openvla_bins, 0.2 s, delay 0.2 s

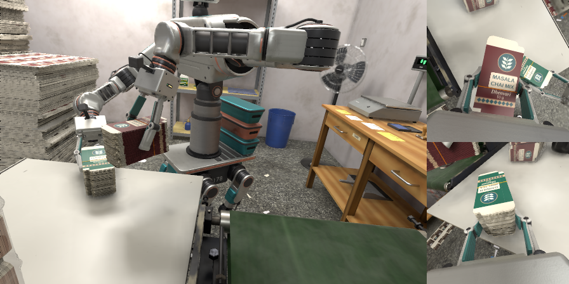R -367 68 762, 37 79 -50, -88 11 -47, 75. L -195 -11 610, -37 93 3, -74 -31 60, 75. Camera 413, 9 -92 -38

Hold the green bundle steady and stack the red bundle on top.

128 128 128 128 128 128 116 98 126 141 128 123 125 117
